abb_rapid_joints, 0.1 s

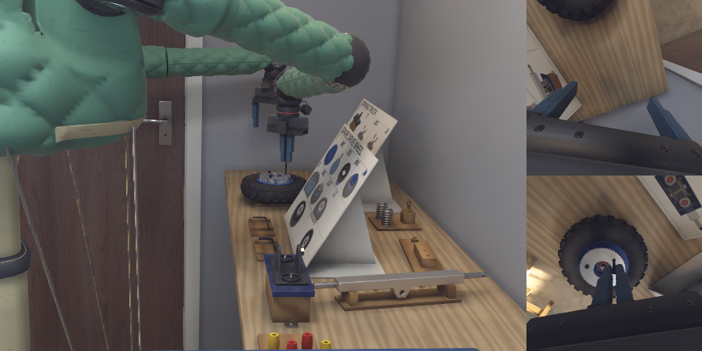R joints 73 -3 -97 66 76 -78 -136, 791 274 132, 0 0 -100, 46 -89 0, 7. L joints 52 47 -50 76 63 -92 44, 886 488 181, 0 0 -100, -41 91 0, 110. Torso joints 921. Base. Camera -413 -1347 591, 55 80 -25, 83 -56 3
T_ROB_R: MoveAbsJ [73.3,-2.9,-96.8,65.7,76.3,-77.7,-136.5], vmax, fine, tool0;
T_ROB_R: g_MoveTo 7.2;
T_ROB_L: MoveAbsJ [51.6,46.9,-50.3,76.1,62.8,-91.9,44.0], vmax, fine, tool0;
T_ROB_L: g_MoveTo 110.0;
Set_torso [921.0];
Set_base [0.0,0.0,0.0];

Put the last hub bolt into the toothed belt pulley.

T_ROB_R: MoveAbsJ [73.1,-3.0,-96.8,65.4,76.1,-77.5,-136.6], vmax, fine, tool0;
T_ROB_R: g_MoveTo 0.0;
